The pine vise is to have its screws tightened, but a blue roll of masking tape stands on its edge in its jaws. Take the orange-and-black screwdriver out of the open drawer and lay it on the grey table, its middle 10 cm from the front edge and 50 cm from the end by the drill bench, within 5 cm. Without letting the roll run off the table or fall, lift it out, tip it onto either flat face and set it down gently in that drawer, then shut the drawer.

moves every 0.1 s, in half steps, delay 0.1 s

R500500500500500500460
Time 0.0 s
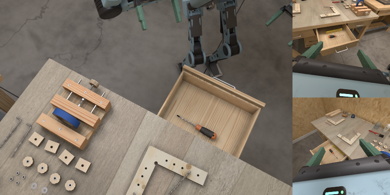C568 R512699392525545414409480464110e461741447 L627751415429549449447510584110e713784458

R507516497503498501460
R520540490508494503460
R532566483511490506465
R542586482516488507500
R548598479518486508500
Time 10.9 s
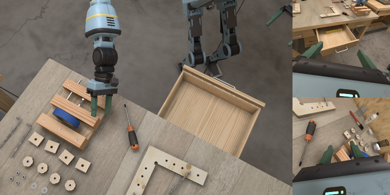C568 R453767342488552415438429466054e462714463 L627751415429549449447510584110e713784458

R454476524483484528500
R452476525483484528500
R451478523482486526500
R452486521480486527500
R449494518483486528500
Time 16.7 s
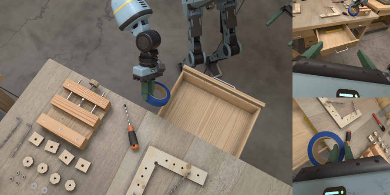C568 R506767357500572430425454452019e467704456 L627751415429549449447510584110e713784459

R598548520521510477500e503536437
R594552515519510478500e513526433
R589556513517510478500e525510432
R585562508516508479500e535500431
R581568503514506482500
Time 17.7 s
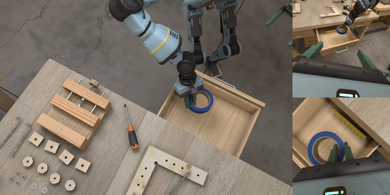C568 R547802360517586452410494458019e483713421 L627751415429549449447511584110e713784459

R528592485502500495500
R521586488502500495500
R512572493e523544472
R505554496e518536480
R502538499e510528488
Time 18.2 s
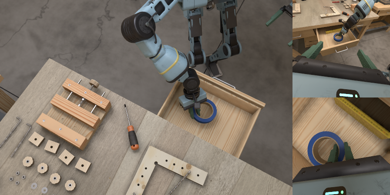C568 R554827356520587455409500459019e493729407 L627751415429549449447510584110e713784458

R501522497
hold
R500502500
hold
hold
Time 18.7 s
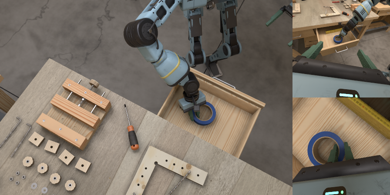C568 R555832356520587454409500459019e494731406 L627751415429549449447510584110e713783459

R500500500
R500506500
R500510500
R500510500
R500510500
R500512500
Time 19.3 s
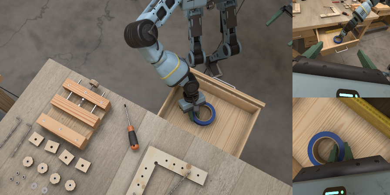C568 R555834356520587454409500459019e494733406 L627751415429549449447510584110e713783459

R500510500
R498500501
hold
hold
hold
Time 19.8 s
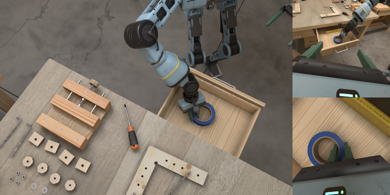C568 R554834356520587454409500459019e494733406 L627751415429549449447510584110e713783459

hold
hold
R500500500500500500521
hold
hold
hold
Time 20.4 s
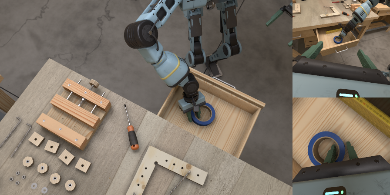C568 R554834356520587454409500459040e494733406 L627751415429549449447510584110e713783459

R501488502
R500466504
R502440510
R510418520499498498500
R527412530499494498500
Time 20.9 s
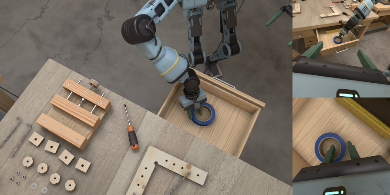C568 R555824358521586454409500459040e492728408 L627751415429549449447510584110e713783459

R547424544500490500500e502450512
R563440553500486500500e517458500
R572450558499484498500e521470494
R575458561497484497500e530474489
R575466567497484499500e538478483
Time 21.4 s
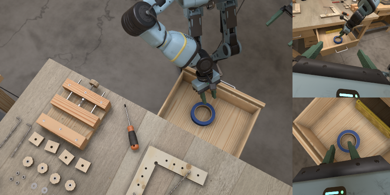C568 R570806371527585456414500448040e493716411 L627751415429549449447510584110e713783459

R571474573497486499500e541484480
R566482582499486498500e536504477
R559496587499488498500e533530470
R553514587499490498500e537556462
R543538571499492498500e532586462
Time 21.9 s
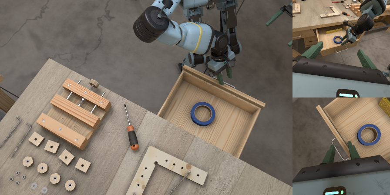C568 R588802393533584458421500438040e503716404 L627751415429549449447511584110e713783459

R524570540499494498500e525596471 Le499500498
R504578511499498498500e513578484
R491560487497506499500
R480536465496512500500
R471514441490522497500
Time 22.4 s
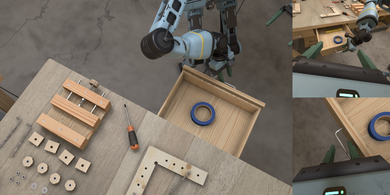C568 R591818398534583456421499438040e509736398 L627751415429549449447510584110e713784459

R458506418487530499500e480500510
R451506407487532499500e478498510
R448504404487534499500e476504511
R447504407486536497500e482508509
R445502408484536498500e488510507
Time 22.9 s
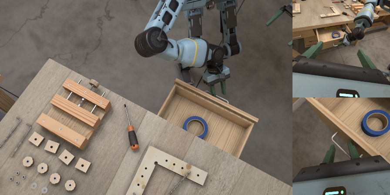C568 R581819376522576439408496461040e503738400 L627751415429549449447510584110e713783459

R445502408485536499500
R444500406487536499500
R443500406485536499500e507504497
R443500408484538498500e518494491
R443500408484536498500e520498490
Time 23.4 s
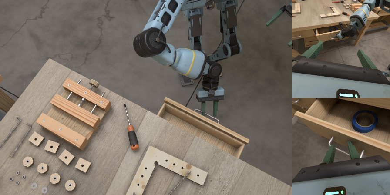C568 R566819350500566425400496496040e503739400 L627751415429549449447511584110e713783459

R445500412485534499500
R446498416487534499500
R454498425489530498500
R458498437489526498500
R469500454491520499500
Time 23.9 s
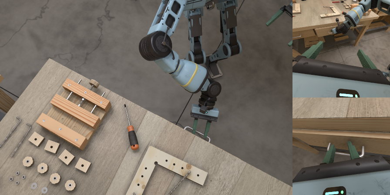C568 R554819329480557420403499524040e508742398 L627751415429549449447510584110e713783459

R477500468494514500500
R483500479496508500500
R486500482
R488500485
R489500487
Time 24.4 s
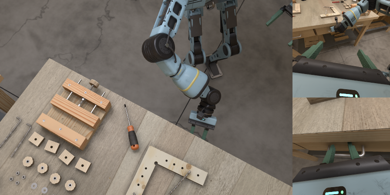C568 R550818324475554420405500530040e510743397 L627751415429549449447510584110e713783459

R491500488
R493500492
hold
hold
R499488515500500500540
R509476539500500500540
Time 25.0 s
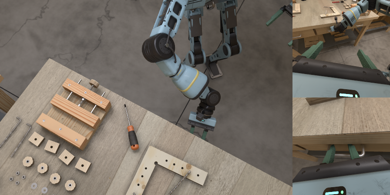C568 R550818323474554420405500531040e509743398 L627751415429549449447510584110e713783459

R519462566500500500540
R520452580500500500534
R518450581
R517456573
R514468553
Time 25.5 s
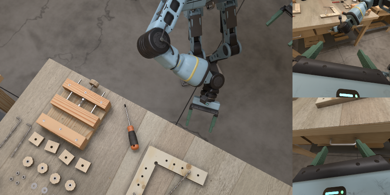C568 R554807342475554420405501530090e505736400 L627751415429549449447510584110e713783459

R508480533
R504490516
hold
R500500500
hold
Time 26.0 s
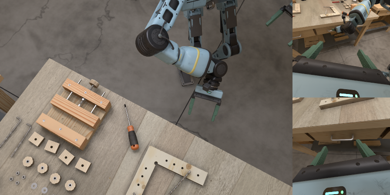C568 R556803349475554420405500530090e504734400 L627751415429549449447510584110e713783459

hold
hold
hold
hold
hold
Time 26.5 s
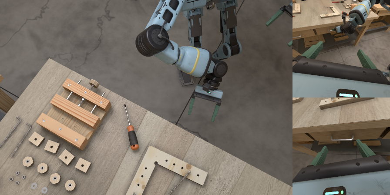C568 R556803349475554420405500530090e504734400 L627751415429549449447510584110e713783459

hold
hold
hold
hold
hold
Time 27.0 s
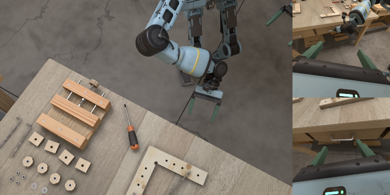C568 R556803349475554420405500530090e504734400 L627751415429549449447510584110e713783459

done
